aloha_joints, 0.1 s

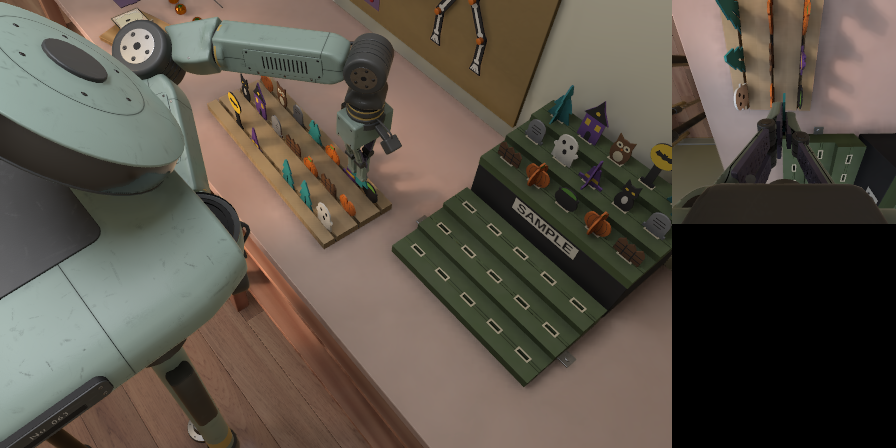R joints -73 111 70 124 61 94 39, 580 30 943, -1 1 -100, 100 -8 -1, 2. Torso joints 589. Base. Camera 73 -475 1800, 37 42 -83, 75 -66 1
[-1.274, 1.940, 1.220, 2.162, 1.067, 1.645, 0.679, 0.02, 0.589, 0.000, 0.000, 0.000]

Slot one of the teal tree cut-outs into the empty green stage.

[-1.099, 1.928, 1.234, 2.113, 1.088, 1.659, 0.553, 0.00, 0.589, 0.000, 0.000, 0.000]
